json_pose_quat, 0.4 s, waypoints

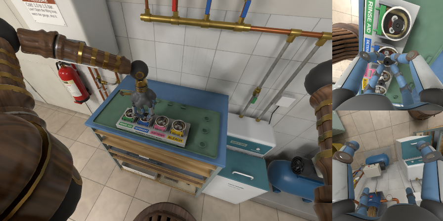R 516 -705 259, 0 0 -100, 84 54 0, 195, tips 0 -110 179, 109 0 179, 0 109 179, -109 0 179. L 566 300 98, 0 0 -100, 52 85 0, 31, tips 0 25 178, 25 0 179, 0 -26 179, -25 0 179. Base. Camera 112 25 709, 63 21 -75, 32 -95 0
{"right": {"position": [0.516, -0.705, 0.259], "rotation": [0.001, -0.479, -0.878, 0.001], "gripper": 0.195, "thumb": [0.000, -0.110, 0.179], "index": [0.109, 0.000, 0.179], "middle": [0.000, 0.109, 0.179], "ring": [-0.109, 0.000, 0.179]}, "left": {"position": [0.566, 0.300, 0.098], "rotation": [0.002, -0.271, -0.963, -0.001], "gripper": 0.031, "thumb": [0.000, 0.025, 0.178], "index": [0.025, 0.000, 0.179], "middle": [0.000, -0.026, 0.179], "ring": [-0.025, 0.000, 0.179]}, "base": [0.000, 0.000, 0.000]}

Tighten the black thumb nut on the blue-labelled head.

{"left": {"position": [0.567, 0.301, 0.098], "rotation": [-0.001, 0.079, -0.997, -0.004], "gripper": 0.032, "index": [0.026, 0.000, 0.179], "ring": [-0.025, 0.001, 0.179]}}
